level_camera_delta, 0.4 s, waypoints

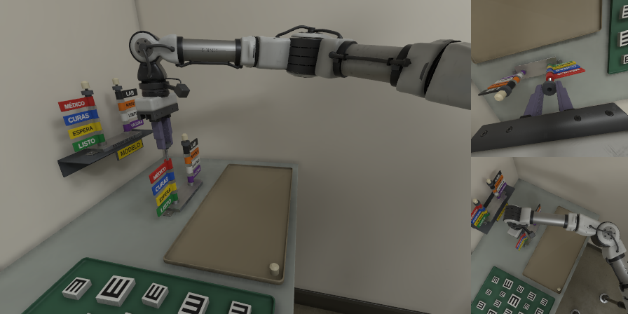R -195 184 570, 0 100 0, -27 0 -96, 25. Camera 381, -2 38 92, 100 5 0

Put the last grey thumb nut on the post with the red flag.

R500505500500499500475
